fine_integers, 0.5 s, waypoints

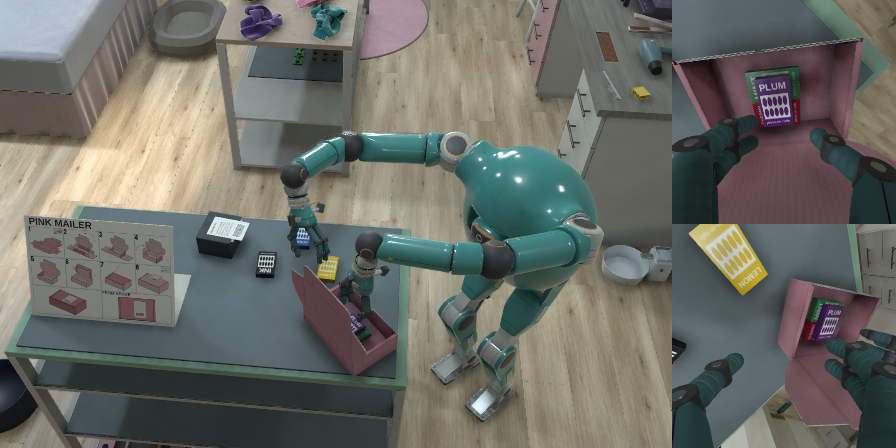R 620 -241 1006, 14 48 -86, -24 86 44, 83, tips 0 -50 145, 12 50 147, -12 50 147. L 627 -29 991, 17 -2 -99, 17 99 1, 52, tips 0 35 146, 12 -34 147, -12 -34 147. Base. Camera 1316 801 2467, -41 -55 -73, -80 60 0
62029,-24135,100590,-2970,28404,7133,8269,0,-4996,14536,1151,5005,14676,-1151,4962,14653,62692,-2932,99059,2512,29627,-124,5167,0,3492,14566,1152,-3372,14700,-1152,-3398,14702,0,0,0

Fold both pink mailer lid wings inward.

65813,-22061,103909,-10551,26093,4252,5223,0,-3850,14538,1151,2796,14677,-1152,2764,14654,63234,2872,105400,10299,26542,-375,2441,0,1532,14172,1152,-1814,14409,-1152,-1840,14421,9,14,0
